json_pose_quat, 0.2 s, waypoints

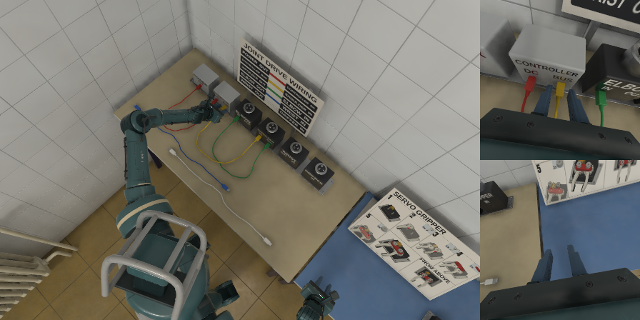R 483 -300 930, 68 18 -71, 25 -97 0, 30. L 554 571 850, 70 19 -68, 26 -97 -1, 30. Base. Camera 171 -124 2262, 21 29 -93, 85 -53 3
{"right": {"position": [0.483, -0.300, 0.930], "rotation": [0.048, -0.918, -0.119, -0.376], "gripper": 0.030}, "left": {"position": [0.554, 0.571, 0.850], "rotation": [0.055, -0.909, -0.118, -0.395], "gripper": 0.030}, "base": [0.000, 0.000, 0.000]}

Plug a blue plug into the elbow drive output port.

{"right": {"position": [0.483, -0.300, 0.931]}, "left": {"position": [0.546, 0.569, 0.864]}}
